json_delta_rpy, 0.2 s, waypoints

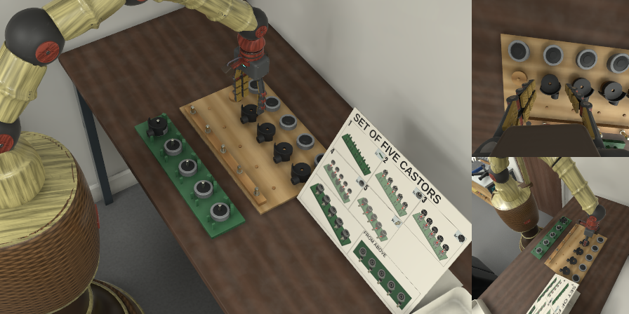R 669 268 71, 0 0 -100, 45 -89 0, 67. Base. Camera 314 -1071 1491, 14 62 -77, 97 -23 -1

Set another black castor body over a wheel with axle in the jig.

{"arm": {"position": {"x": -0.4, "y": 0.1, "z": -16.8}, "rotation": {"roll": -0.1, "pitch": 0.0, "yaw": 0.5}, "grip": 0.52}, "base": {"forward": 0.2, "left": 0.0, "turn_left": 0.0}}
